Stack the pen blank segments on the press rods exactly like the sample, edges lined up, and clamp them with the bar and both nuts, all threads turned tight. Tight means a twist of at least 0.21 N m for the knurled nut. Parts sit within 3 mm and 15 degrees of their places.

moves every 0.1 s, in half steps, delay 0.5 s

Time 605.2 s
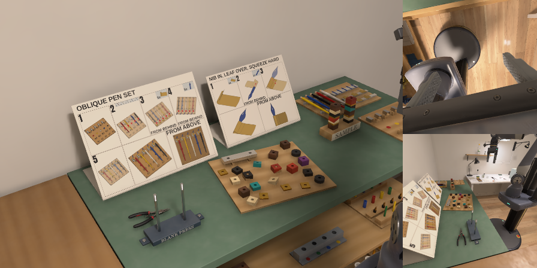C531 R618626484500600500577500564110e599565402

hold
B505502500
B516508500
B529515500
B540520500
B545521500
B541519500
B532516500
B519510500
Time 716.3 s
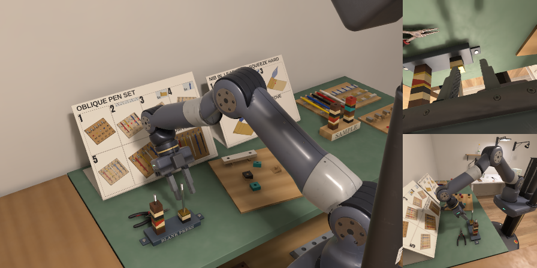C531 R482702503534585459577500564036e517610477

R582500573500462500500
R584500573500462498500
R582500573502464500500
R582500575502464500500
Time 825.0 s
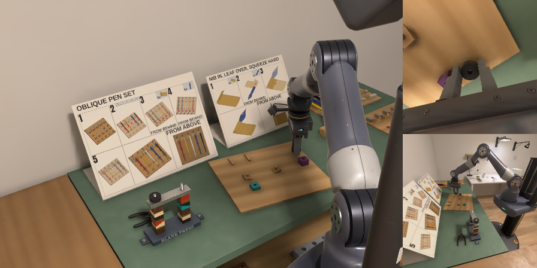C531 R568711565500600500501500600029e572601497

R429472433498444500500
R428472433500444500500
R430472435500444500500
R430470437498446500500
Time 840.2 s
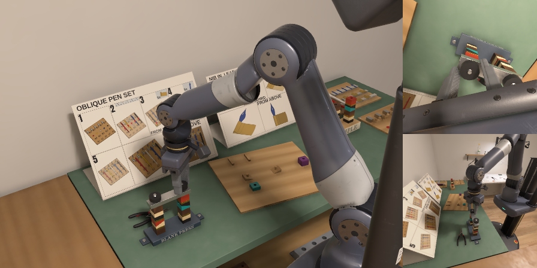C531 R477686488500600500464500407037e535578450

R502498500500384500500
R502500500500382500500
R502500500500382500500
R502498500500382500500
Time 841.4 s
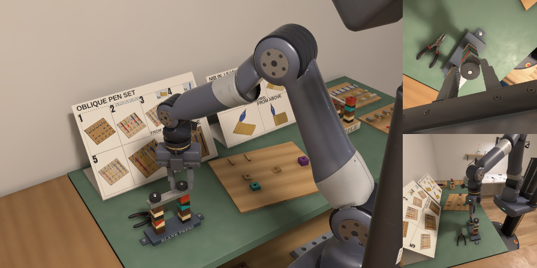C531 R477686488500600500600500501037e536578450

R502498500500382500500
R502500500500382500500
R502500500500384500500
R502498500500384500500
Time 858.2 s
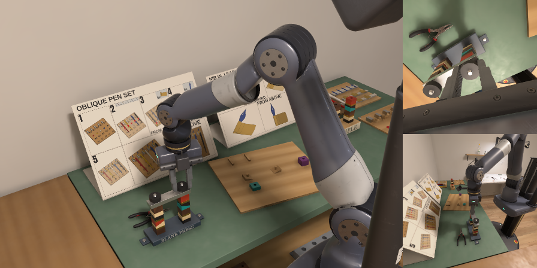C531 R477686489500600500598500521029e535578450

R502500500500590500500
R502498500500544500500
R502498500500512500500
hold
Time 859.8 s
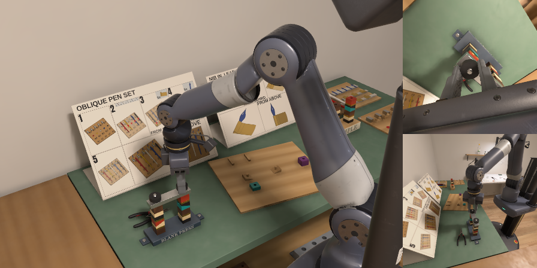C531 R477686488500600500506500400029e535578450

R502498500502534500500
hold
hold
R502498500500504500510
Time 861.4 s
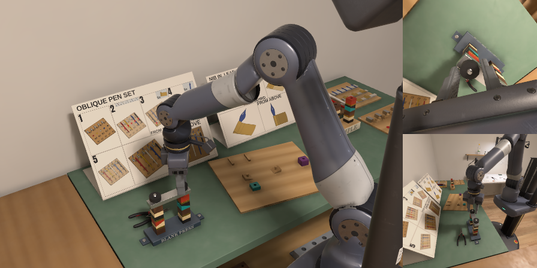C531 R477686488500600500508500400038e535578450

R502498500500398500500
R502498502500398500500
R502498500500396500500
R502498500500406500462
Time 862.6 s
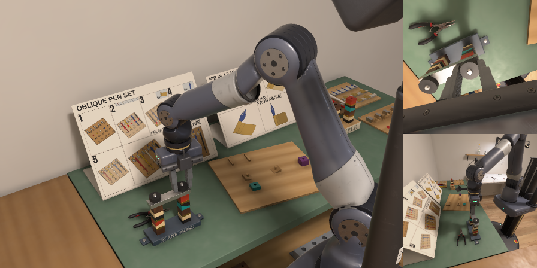C531 R477686488500600500590500543029e536578450

R502498500500606500500
R502498500500606500500
R502498500500606500500
R502500500502598500500
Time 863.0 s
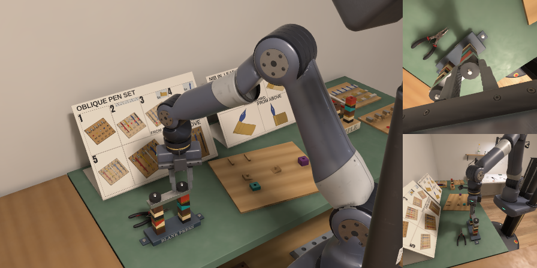C531 R477686488500600500600500493031e535578450

R502500500502562500500
R502500500500522500500
hold
hold
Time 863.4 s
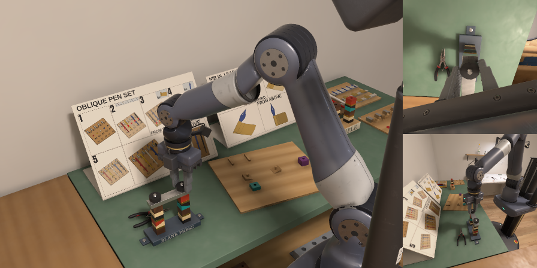C531 R477686488500600500573500432032e536578450

R502498500500522500500
R502498500500544500500
R502498500500552500500
R502498500500550500500
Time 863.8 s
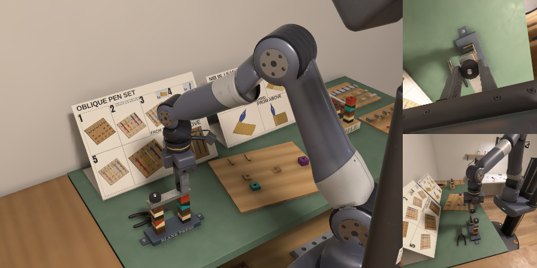C531 R477686488500600500543500410029e535578450

R502498500500534500500
hold
hold
R502498500500526500500
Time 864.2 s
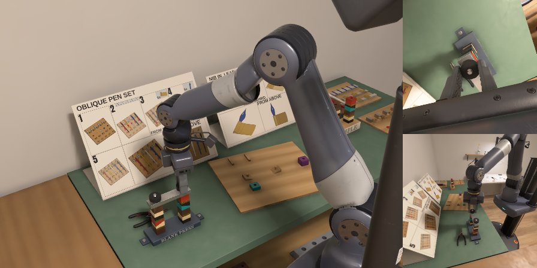C531 R477686488500600500524500403029e535578450

R502498500500546502500
R502498500500554502500
R502500500500552500500
R502500500500532500500
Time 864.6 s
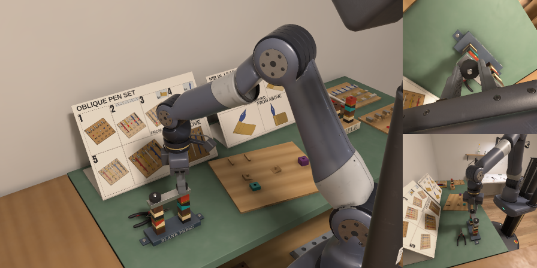C531 R477686488500600500506500400029e535578450

hold
R504498499500504500500
hold
R504498499500502500510
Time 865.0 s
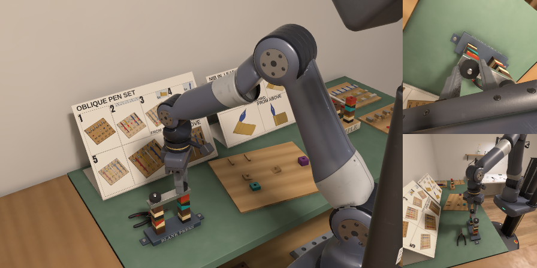C531 R477686488500600500472500404031e535578450

R502498500500502500507
hold
R502500500
R502500500500492500500
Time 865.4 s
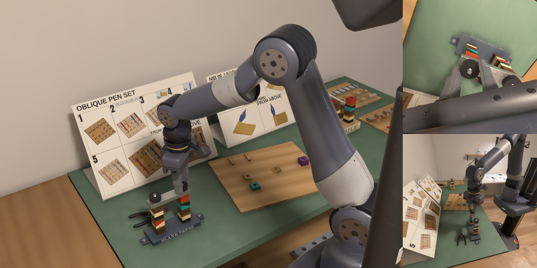C531 R477686488500600500467500406031e535578450

R502498500500456500500
R502498500500418500500
R502498500500400500500
R502500500500404500462
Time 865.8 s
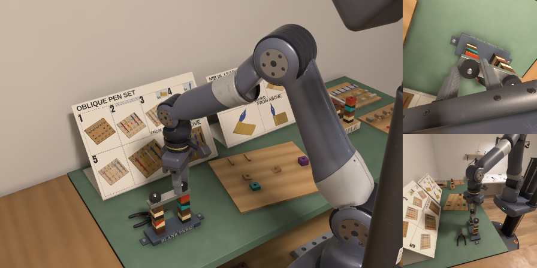C531 R477686488500600500466500406038e535578450

R502500500500440500500
hold
R502498502
hold
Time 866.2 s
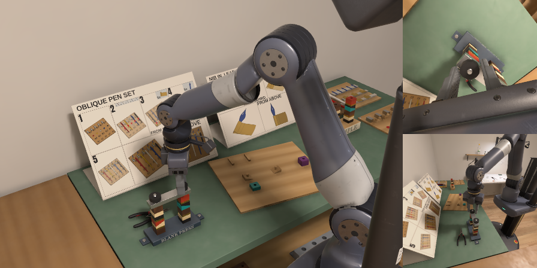C531 R477686488500600500508500400038e535578450

hold
R502498500500522500500
R502498500500544500500
R502498500500552500500
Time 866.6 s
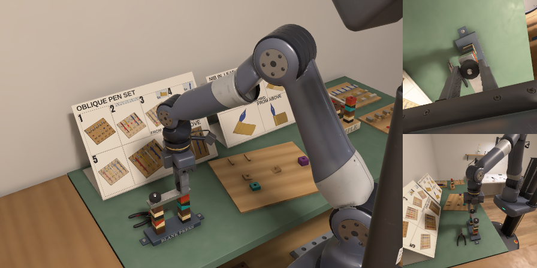C531 R477686488500600500543500410031e535578450

R502498502500550500500
R502498500500530500500
hold
hold
R502498500500502502515
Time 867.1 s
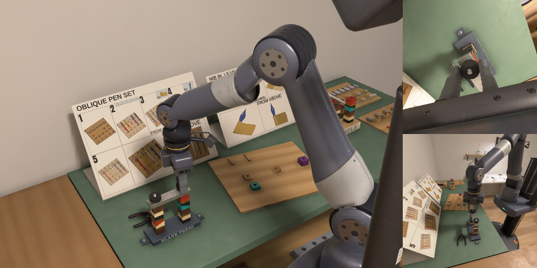C531 R477686488500600500523500403031e535578450

hold
hold
hold
hold
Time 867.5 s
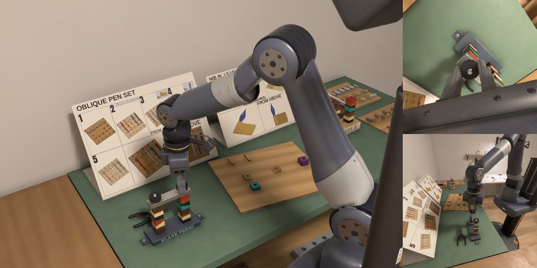C531 R477686488501600500505500400029e535578450

hold
R502482500
R502464500
R506440497
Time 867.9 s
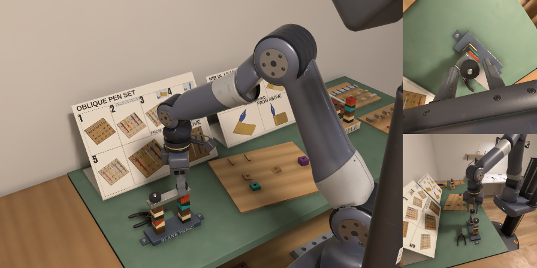C531 R477686488500600500504500400044e535578450

R513426494500500500506
R527422483
R540428473500500500513
R549436465
R553446464500500498503
R544458472
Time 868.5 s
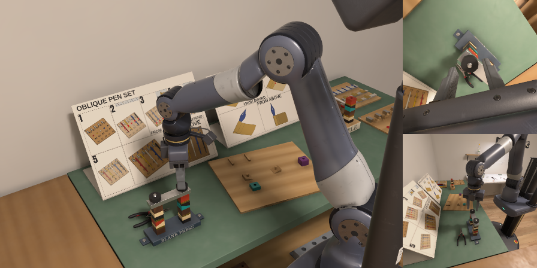C531 R478676488500600500504500400044e541574446

R529472481
R514486489
hold
hold
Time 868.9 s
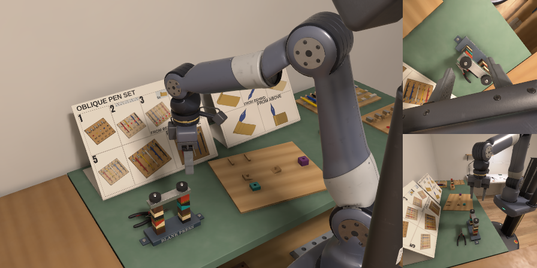C531 R486661482499600500504500400060e554568438

hold
hold
hold
hold
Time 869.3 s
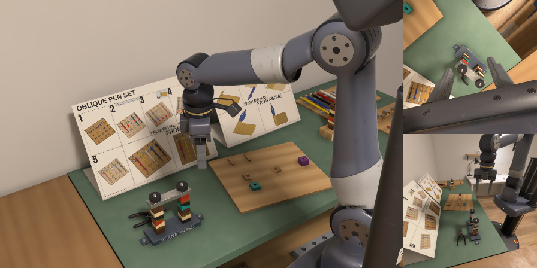C531 R492656478500600500504500400060e558567435

hold
hold
hold
hold
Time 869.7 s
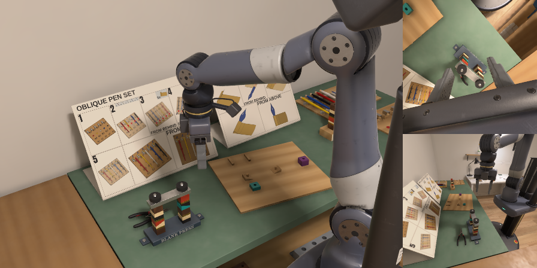C531 R492656478500600500504500400060e558567435

hold
hold
hold
hold
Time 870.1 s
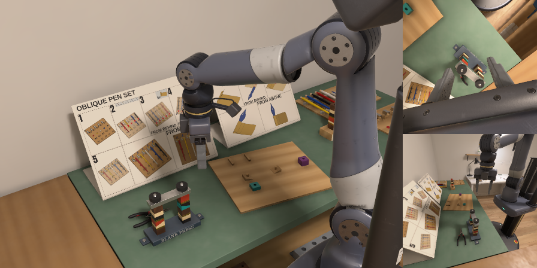C531 R492656478500600500504500400060e558567435

hold
hold
hold
hold
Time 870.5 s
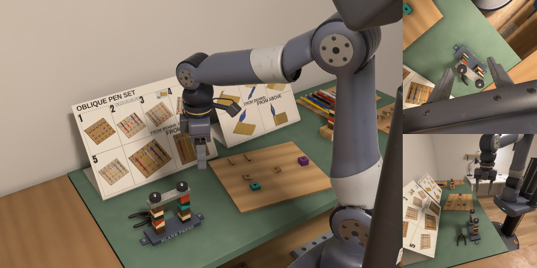C531 R492656478500600500504500400060e558567435

done
